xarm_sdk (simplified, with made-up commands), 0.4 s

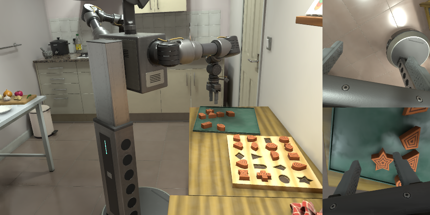R 558 -146 868, 0 0 -100, -43 -90 0, 57. L 372 518 1096, 0 0 -100, 0 -100 0, 110. Base. Camera -802 -1167 1433, 62 71 -34, 74 -68 -5
right.set_servo_cartesian([558.3, -146.3, 867.9, 179.7, -0.1, -25.3])
right.set_gripper_position(439)
left.set_servo_cartesian([371.9, 517.6, 1096.4, 179.9, -0.1, 0.0])
left.set_gripper_position(850)
base.move(0.0, 0.0, 0.0)

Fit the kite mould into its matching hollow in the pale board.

right.set_servo_cartesian([558.5, -147.8, 867.7, 179.9, 0.0, -25.3])
left.set_servo_cartesian([372.4, 516.3, 1096.4, 180.0, 0.0, 0.0])
base.move(0.8, 0.0, -7.1)
